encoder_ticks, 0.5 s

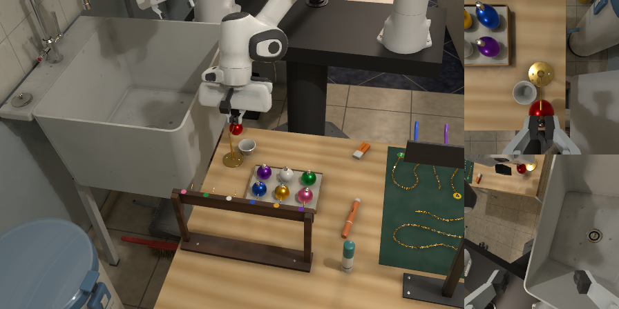R joints 55 -46 -55 157 -24 39 -173, 466 -293 285, 23 39 -89, 30 -90 -31, 80. L joints 27 46 7 87 -32 34 59, 707 -45 105, 36 2 -93, 6 -100 0, 8. Camera 1678 375 1041, -64 -29 -71, -32 94 -10
2678,1526,1425,3829,1780,2490,76,80,2357,2566,2132,3033,1689,2439,2724,8

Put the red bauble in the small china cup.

2678,1526,1425,3829,1779,2490,77,80,2269,2536,2211,3096,1699,2398,2504,0
